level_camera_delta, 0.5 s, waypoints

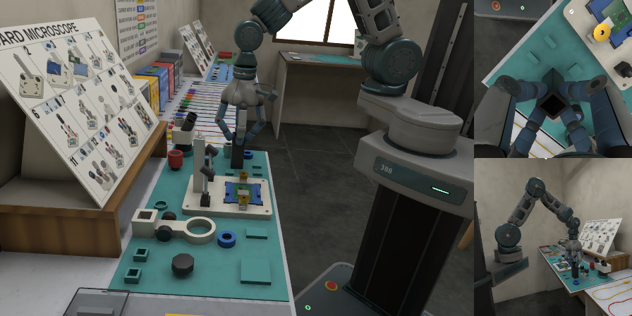R 30 335 838, 0 100 0, -100 0 -4, 30, tips 0 -24 157, 24 0 157, 0 25 157, -25 0 157. Base. Camera 1215, 3 43 90, 100 -7 0

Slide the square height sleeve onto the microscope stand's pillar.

R487444477500501500485t500511496i487500494m500484493r515500494 B500500500
